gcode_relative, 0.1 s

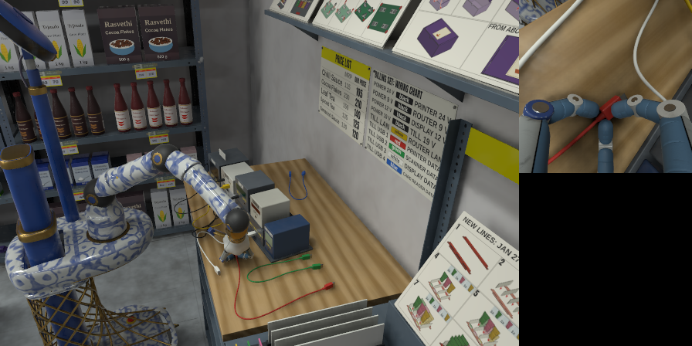R 451 -339 856, 12 45 -89, 95 21 24, 17, tips 0 -17 132, 14 8 133, -13 8 133. Base. Camera 46 -1435 1790, 37 81 -46, 90 -43 -2

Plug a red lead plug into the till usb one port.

G91 G1 X-0.9 Y-1.1 Z0.1 A3.2 B-1.1 C0.0 S8.6
